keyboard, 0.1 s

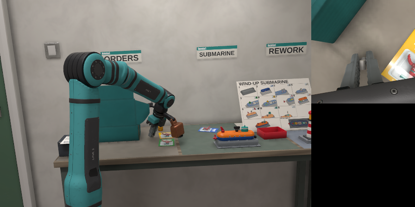R -43 481 1504, -33 90 26, 62 0 78, 13. Base. Camera 1310, -1 20 98, 100 5 0

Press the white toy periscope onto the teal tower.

> d24 r11 s3 q2 x12
